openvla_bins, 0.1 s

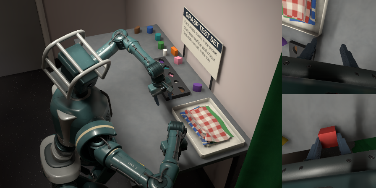R 142 300 1491, -2 75 66, 94 -20 26, 39. L 116 30 1652, 23 68 70, -89 43 -12, 61. Base. Camera 1247, 0 -75 -66

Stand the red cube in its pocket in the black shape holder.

128 123 124 128 128 128 0 126 123 132 124 120 121 149 128 128 128
